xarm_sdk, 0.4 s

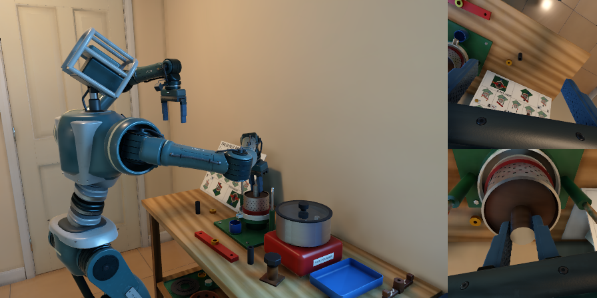R 540 -299 180, 21 0 -98, -1 100 0, 27. L 353 -15 462, 0 0 -100, 0 100 0, 110. Base. Camera -492 -1146 640, 69 69 -22, 70 -71 -2
right.set_servo_cartesian([539.8, -299.3, 180.5, 179.9, 12.1, -179.3])
right.set_gripper_position(212)
left.set_servo_cartesian([352.7, -15.0, 461.8, 180.0, 0.0, 180.0])
left.set_gripper_position(850)
base.move(0.0, 0.0, 0.0)

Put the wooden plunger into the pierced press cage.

right.set_servo_cartesian([539.6, -298.4, 152.1, 179.5, 11.9, -179.4])
right.set_gripper_position(328)
left.set_servo_cartesian([352.3, -14.6, 462.0, 180.0, 0.0, 180.0])
base.move(-0.1, 0.1, 0.0)
